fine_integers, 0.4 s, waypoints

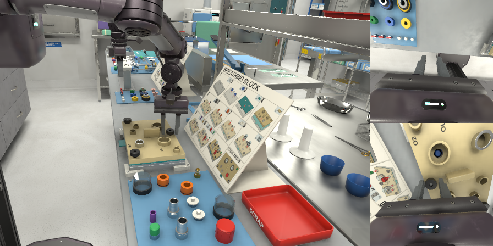R 504 -13 916, -1 0 -100, -98 19 1, 35. L 368 389 1021, 0 0 -100, 0 -100 0, 27. Base. Camera 297 -837 1321, 27 87 -40, 96 -28 6
50399,-1275,91608,19984,-24173,-66,3519,36771,38886,102097,31415,30,57,2681,0,0,0

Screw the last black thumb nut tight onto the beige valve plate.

50444,-1330,91693,28804,-12507,-91,3519,36769,38881,102105,31369,156,104,2681,-26,35,3
